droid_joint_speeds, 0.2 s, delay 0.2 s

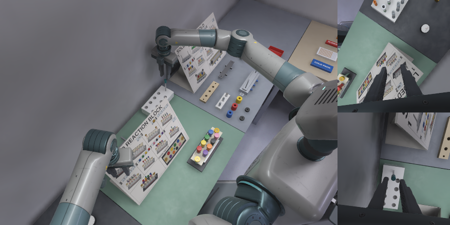R joints 82 21 -80 67 -100 94 -55, 745 -152 182, 0 0 -100, -99 -17 0, 30. L joints 120 69 -109 127 -76 90 17, 452 362 309, 0 -2 -100, 63 77 -1, 36. Torso joints 810. Base. Camera 153 405 1095, 38 -37 -85, -71 -70 -1

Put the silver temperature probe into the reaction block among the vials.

[0.00, 0.00, 0.00, 0.00, 0.00, 0.00, 0.00, 0.77, -0.01, 0.00, 0.01, 0.00, 0.00, 0.00, 0.00, 0.72, 0.000, 0.000, 0.000, 0.00]
